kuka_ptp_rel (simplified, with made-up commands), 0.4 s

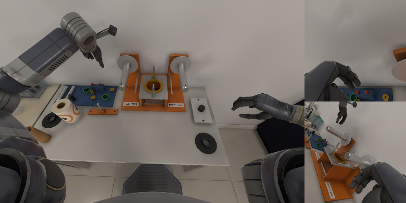R joints 98 39 -45 102 102 -103 -55, 348 -362 261, 31 35 -88, 59 66 47, 30, tips 14 25 124, 23 70 125, 6 69 126, -10 40 66, -22 39 60. L joints 44 89 -73 90 49 -91 70, 596 258 324, 11 1 -99, -86 -50 -9, 38, tips 15 -21 124, 24 -73 125, 7 -73 125, -10 -40 66, -22 -39 60. Torso joints 580. Base. Head 0 54. Camera 106 0 671, 58 0 -81, 0 -100 0

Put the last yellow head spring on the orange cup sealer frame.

R: PTP_REL {A1 0.09, A2 -0.30, A3 -0.14, A4 -0.08, A5 -0.25, A6 -0.03, A7 -0.33}
R: GRIP(29.7)
L: PTP_REL {A1 5.39, A2 -2.03, A3 -1.02, A4 -5.19, A5 -3.63, A6 0.00, A7 6.10}
SET_torso({t1 2.0})
